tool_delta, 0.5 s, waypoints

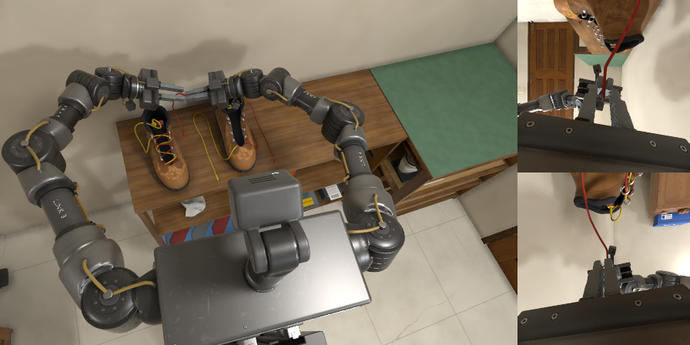R -128 898 683, -96 26 -11, 16 18 -97, 4. L -155 882 676, 89 40 21, -15 -17 97, 21. Base. Camera 1196, 9 90 43, 99 -10 0

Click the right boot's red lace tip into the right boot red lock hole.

R500500500500500500496 L500500501500500500479
